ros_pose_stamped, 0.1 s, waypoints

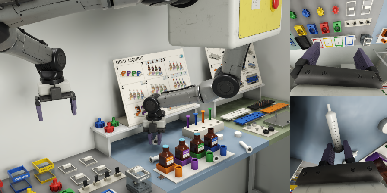R 447 -228 896, 0 0 -100, -88 -47 0, 27. L 472 231 1159, 0 0 -100, -47 -88 0, 94. Base. Camera -389 795 1486, 63 -73 -28, -77 -64 -5
right_pose: {position: {x: 0.4475, y: -0.2276, z: 0.8964}, orientation: {x: -0.857, y: 0.516, z: -0.001, w: 0.002}}
right_gripper: {position: 0.0267}
left_pose: {position: {x: 0.4722, y: 0.2306, z: 1.1585}, orientation: {x: -0.970, y: 0.243, z: -0.002, w: 0.001}}
left_gripper: {position: 0.0940}
base: {forward: 0.0000, left: 0.0000, turn_left: 0.000}

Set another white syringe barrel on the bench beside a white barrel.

right_pose: {position: {x: 0.4594, y: -0.1594, z: 0.8978}, orientation: {x: -0.702, y: 0.713, z: -0.001, w: 0.001}}
right_gripper: {position: 0.0000}
left_pose: {position: {x: 0.4723, y: 0.2307, z: 1.1577}, orientation: {x: -0.970, y: 0.243, z: -0.002, w: 0.001}}
base: {forward: -0.0001, left: -0.0005, turn_left: 0.001}
